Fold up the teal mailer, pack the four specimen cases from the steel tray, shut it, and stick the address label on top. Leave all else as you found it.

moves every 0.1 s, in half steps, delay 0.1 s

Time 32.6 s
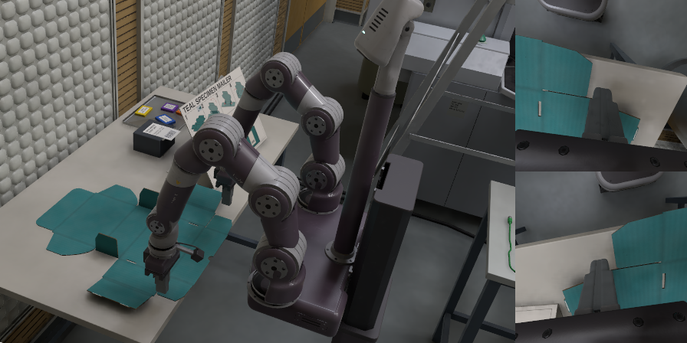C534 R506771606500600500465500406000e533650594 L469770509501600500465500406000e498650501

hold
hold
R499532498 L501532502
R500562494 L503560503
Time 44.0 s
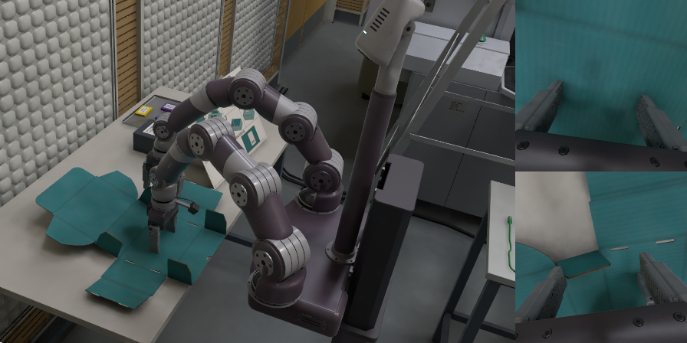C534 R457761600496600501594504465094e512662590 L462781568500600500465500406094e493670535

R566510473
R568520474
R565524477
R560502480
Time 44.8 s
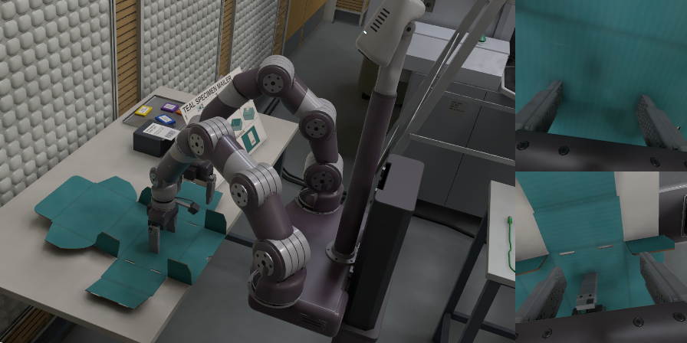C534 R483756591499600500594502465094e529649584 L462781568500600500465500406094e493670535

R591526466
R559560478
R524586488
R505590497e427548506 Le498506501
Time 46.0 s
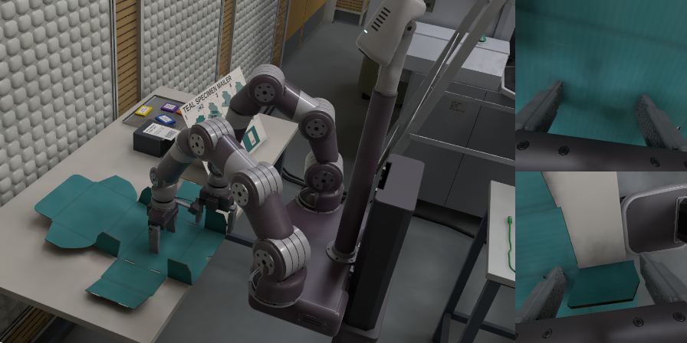C534 R498777585500600500594500466094e523655583 L462781568500600500465500406094e493670535

R488478505
R488472505
R484470506
R479468506 L501514498
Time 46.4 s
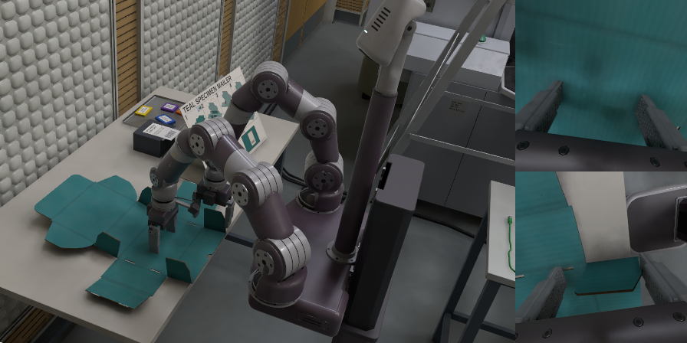C534 R496772586500600500594500466094e525653583 L462781568500600500466500406094e493670535

R472466509
R465466513
R458466517
R449472518
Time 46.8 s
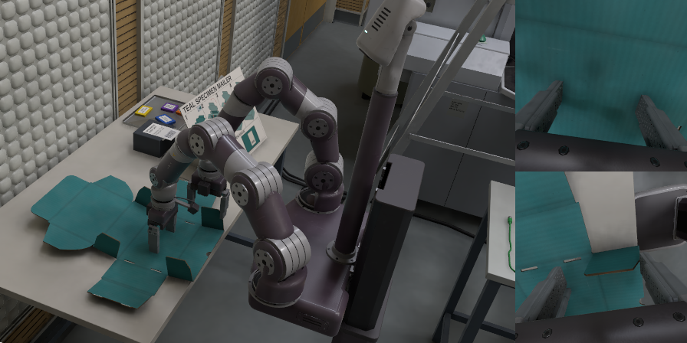C534 R491765588501600500594499465094e528650583 L462781568500600500466500406094e493670536

R444482519
R440492520
R439502522
R437514523
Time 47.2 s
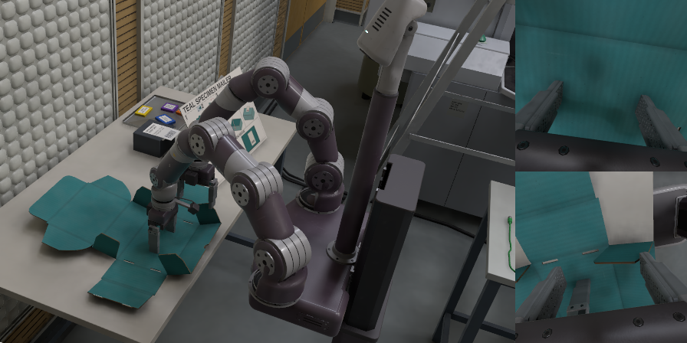C534 R481760591503600499594497465094e525650585 L462781568499600500466500406093e493671536

R441524522
R462528516
R483528508
hold
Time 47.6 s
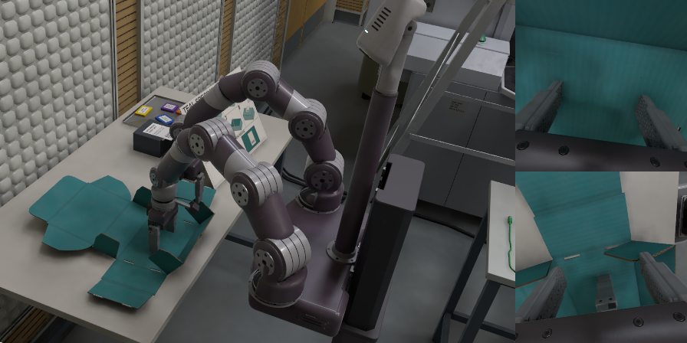C534 R472760595504600499594496465094e520654587 L462781568500600500466500406093e493670536

hold
R479530506503494511500
R459536513504488516500
R452542515507490525500
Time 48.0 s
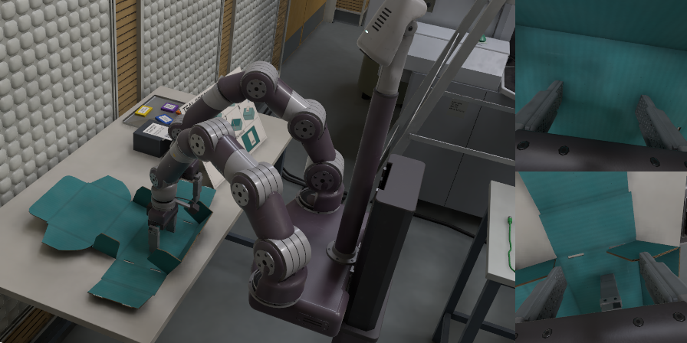C534 R469760595502600500595498468094e519655587 L462781568500600500466500406093e493671536

R459542513510496530500 L501510498
R479538506508498523500 L501494498
R498530501 L498470499
L496430501
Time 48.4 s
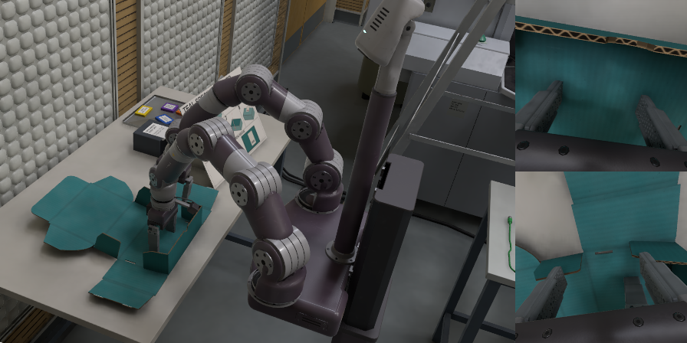C534 R461764598489599504595511471094e516658588 L462780568500600500466500406094e493670535

L496404501
L504396499
L517404490
L548432472
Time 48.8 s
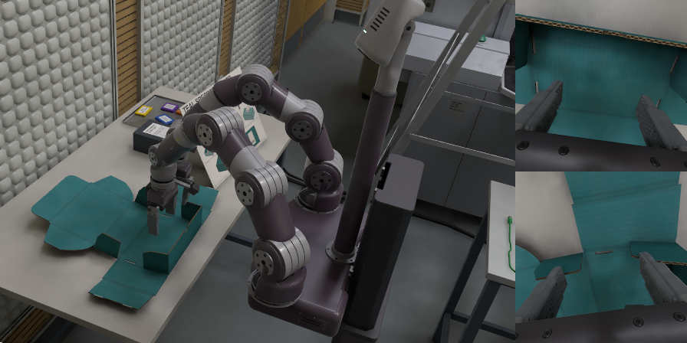C534 R461764598489599504595512471093e517657588 L462761568500600501466501406094e497660530

L571466456
L575510451
L561538455
L536544471
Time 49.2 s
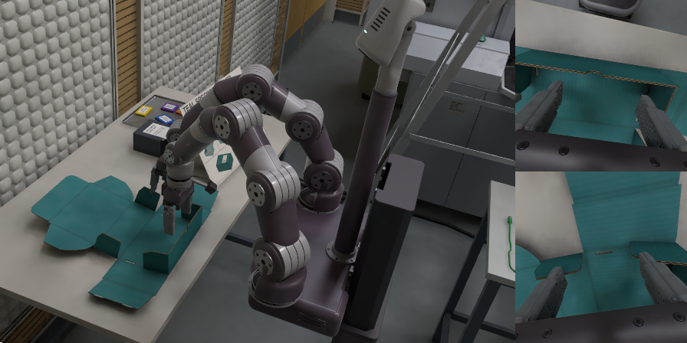C534 R461764598489599504595512472093e517657588 L475757560500600501465500406094e507650523

L514532489
L504516499
hold
hold
R497488503
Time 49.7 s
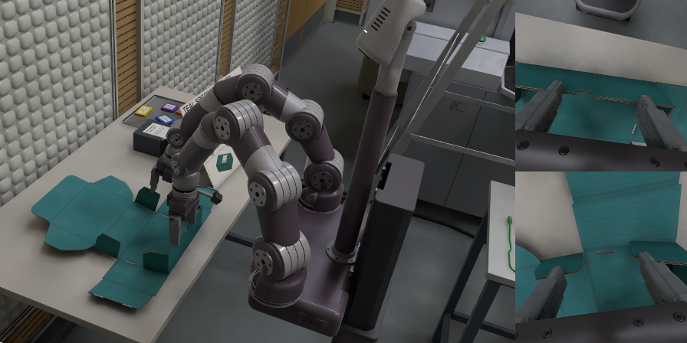C534 R461764598489599504595512472093e517657588 L478762557500600500466500406094e507651523

R483458508498502499500
R451452519499502498500
R423474528499502496500
R416510532499502498500
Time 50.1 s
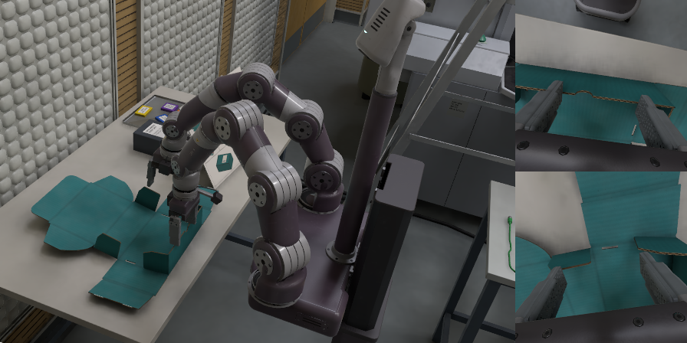C534 R459758599490599503595511471094e516657588 L478762557500600500466500406094e507651523

R426540526498500499500
R458574515496500493500
R489592503496500486500
R511570497497500489500
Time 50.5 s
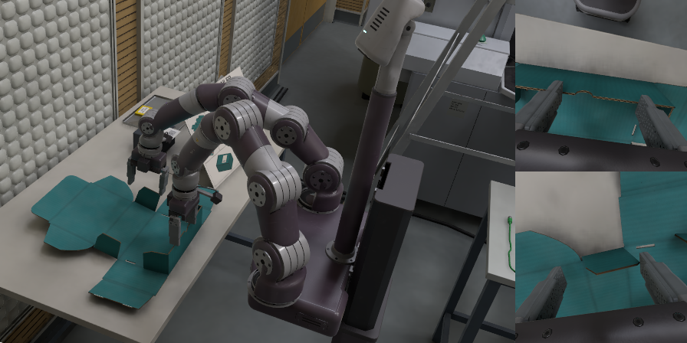C534 R443764604495600501595506470094e505671592 L478762557500600500466500406094e507651523

R518526495
R520492495
R518480495
R516474494
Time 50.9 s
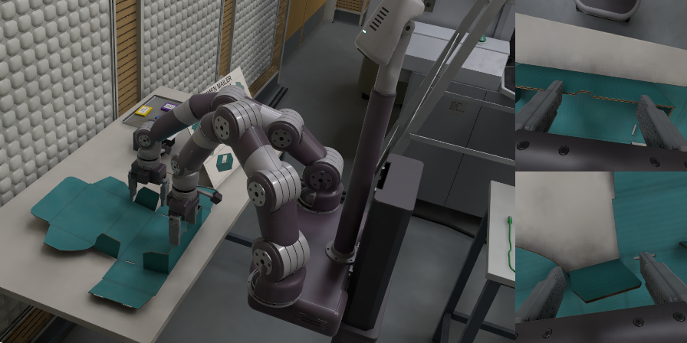C534 R446772604500600500595500470094e502676592 L478762557500600500466500406094e507651523

R519474493
R523472492
R532472491
R541472487
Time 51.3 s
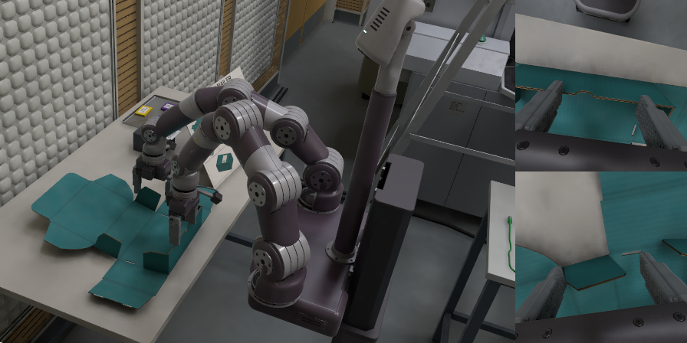C534 R449767602499600500595501470094e506670591 L478762557500600500466500406094e507651523

R551476484
R555484483
R559494482
R559504482
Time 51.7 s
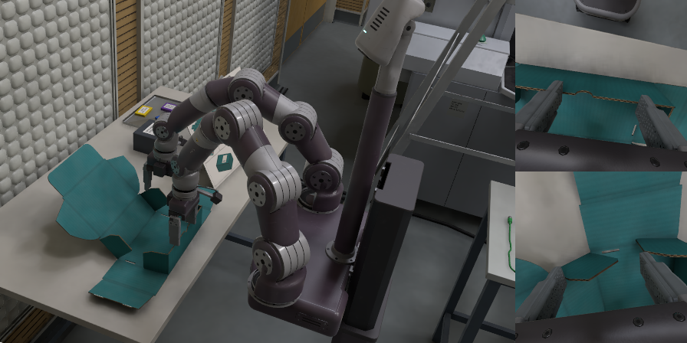C534 R458762599498600500595502470094e513661589 L478762557500600500466500406094e507651523

R558512481
R539512486
R518510495
hold
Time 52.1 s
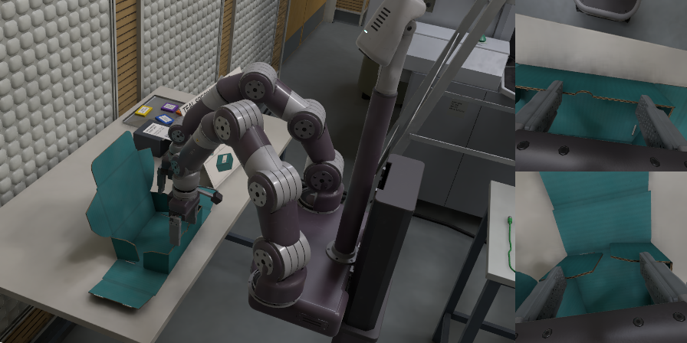C534 R468762596498600501595503470094e519656588 L478762557500600500466500406094e507651523

hold
hold
R504512499
R506518500499500496490
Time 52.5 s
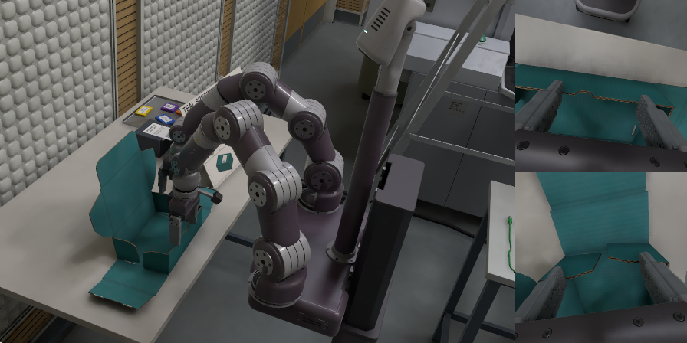C534 R469762596498600500595502470094e519656588 L478762557500600500466500406094e507651523

R509524498
R507528498499500496485
R503526497 L498510501
R499522496 L498506499
